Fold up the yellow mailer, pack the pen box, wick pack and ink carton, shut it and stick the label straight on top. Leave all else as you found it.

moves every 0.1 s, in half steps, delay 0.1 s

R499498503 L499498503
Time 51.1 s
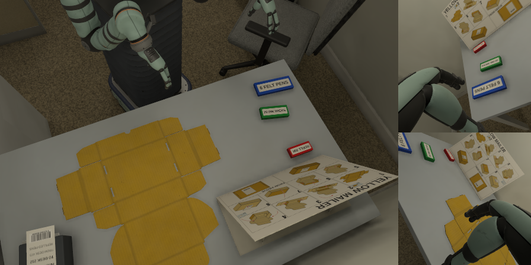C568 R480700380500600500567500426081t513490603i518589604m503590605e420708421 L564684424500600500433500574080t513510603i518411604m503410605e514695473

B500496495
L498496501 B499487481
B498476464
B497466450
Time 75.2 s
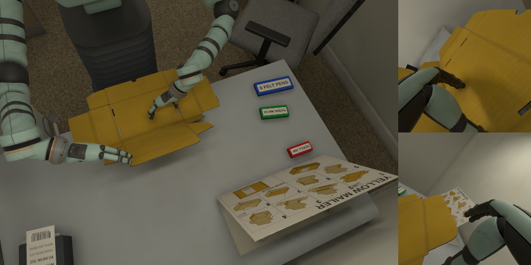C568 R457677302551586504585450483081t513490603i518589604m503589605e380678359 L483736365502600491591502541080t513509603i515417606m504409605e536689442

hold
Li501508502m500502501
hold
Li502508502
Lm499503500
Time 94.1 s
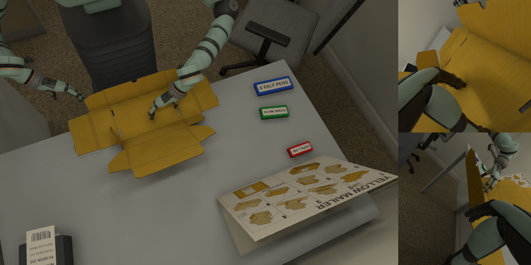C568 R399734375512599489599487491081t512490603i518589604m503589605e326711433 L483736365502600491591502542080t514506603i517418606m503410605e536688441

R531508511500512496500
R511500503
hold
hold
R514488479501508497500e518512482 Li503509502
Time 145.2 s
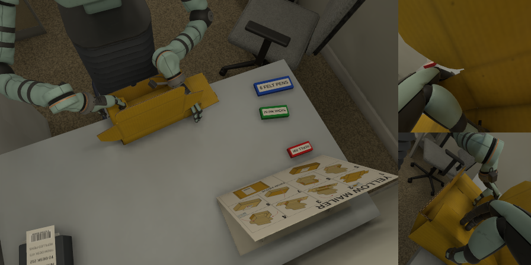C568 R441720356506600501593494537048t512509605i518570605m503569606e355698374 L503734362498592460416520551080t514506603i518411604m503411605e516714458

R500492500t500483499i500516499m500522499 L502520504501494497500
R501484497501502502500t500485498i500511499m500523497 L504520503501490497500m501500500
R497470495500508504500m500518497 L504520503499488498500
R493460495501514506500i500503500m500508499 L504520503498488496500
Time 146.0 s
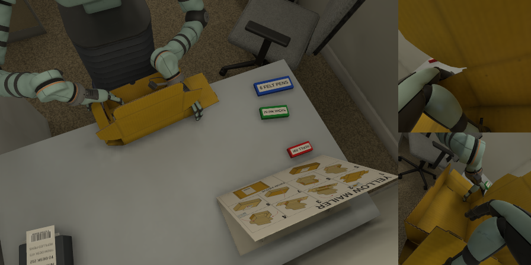C568 R437709355503600500598497519081t512490603i517589604m503592605e351692370 L503734363499592461412518545080t515505603i518412604m504410605e512716457

R474472502501530488500i500499500 Li500499500
R474472502501528488500
R473472500500528487500 Lt493500500
R476476501501526488500
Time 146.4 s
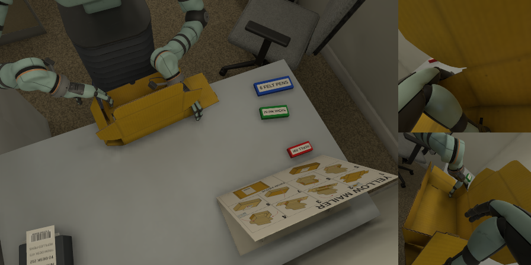C568 R430702355514599499599486494081t512490603i518589604m503590605e339692377 L503734363499592461412518545080t515505603i518410604m503411606e512716457

R487486500501516493500
hold
Lm500500499
Lt492499500
hold
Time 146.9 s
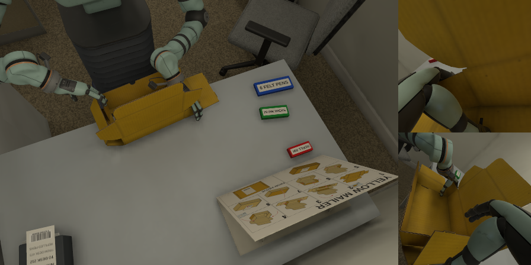C568 R428700355517598498598483487081t512490603i518589604m503590605e337693379 L503734363499592461412518545080t515505603i518411604m503411605e512716457

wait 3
Lm501500501
hold
hold
Li500501500
hold
hold
Lt493499500m499500500
hold
hold
Li500499501
hold
Lm500501500
Lm500501499
hold
hold
Lt494500500
hold
hold
Li500501500m500500501
hold
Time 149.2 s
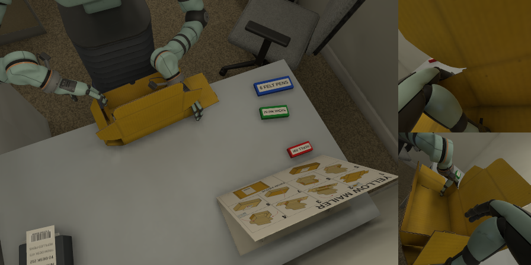C568 R428700355517599498598483487081t512490603i518589604m503590605e337693379 L503734363499592461412518544080t514505603i518410604m503410605e512716457

hold
hold
Li500499500
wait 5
Li500501500
hold
hold
hold
Lt495500500
hold
hold
hold
Lm500501500
Li500499500
hold
hold
hold
hold
Li500501501
hold
Lm500499500
hold
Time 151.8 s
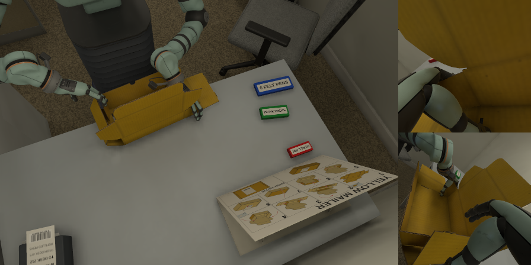C568 R428700355517599498598483487081t512490603i518589604m503590605e337693379 L503734363499592461412518545080t515505603i518411604m503411605e512716457

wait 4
Li500498499
hold
hold
hold
Li500496499
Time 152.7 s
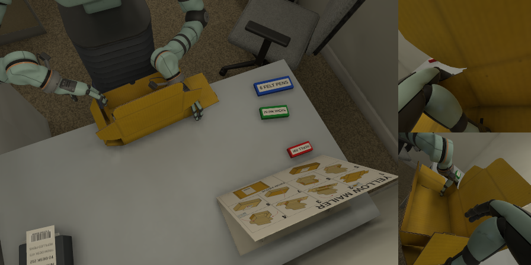C568 R428700355517599498598483487081t512490603i518589604m503590605e337693379 L503734363499592461412518544080t515505603i518413605m503410605e512716457

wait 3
Lm500501500
hold
hold
Li500501500
hold
hold
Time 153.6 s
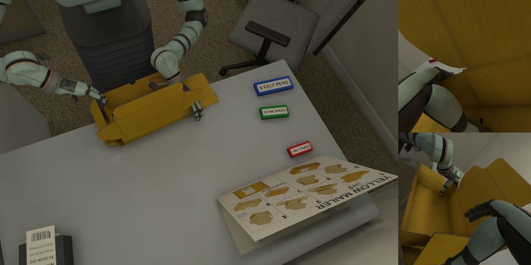C568 R428700355517599498598483487081t512490603i518589604m503590605e337693379 L503734363499592461412518545080t515505603i518411604m503411605e512716457

Li500501500
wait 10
Lm500499500
hold
hold
hold
R481508494506516499500e485510519 Lm500501500
R459520490511530499500e468516539 Lt495500499
R451524487511534499500
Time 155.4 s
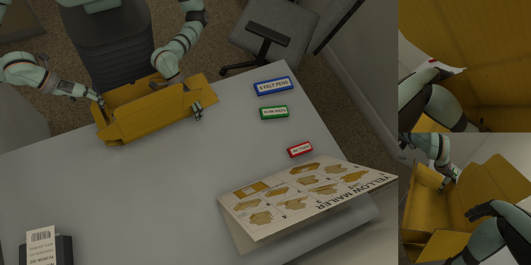C568 R424703354518598500595483475081t512490603i517589604m503590605e333695383 L503734363499592461412518545080t515505603i518411604m503410605e512716457

R452524486511534499500
R456524489510534497500 Lt495500500
R461524493510534497500
R477526503510536497500
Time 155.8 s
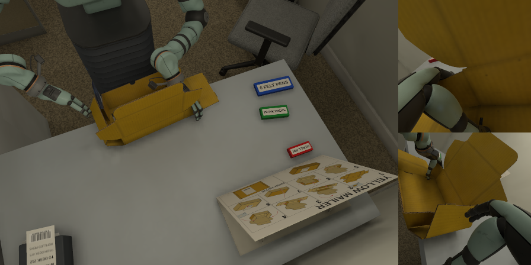C568 R414708352520598503585484450081t512490603i517589604m503590605e325697393 L503734363499592461412518545080t515505603i518411604m503410605e512716457

R492526515506536495500e502534548
R498524519504534494500e509540552
R498524519506534495500e512536550
R499526521506536495500
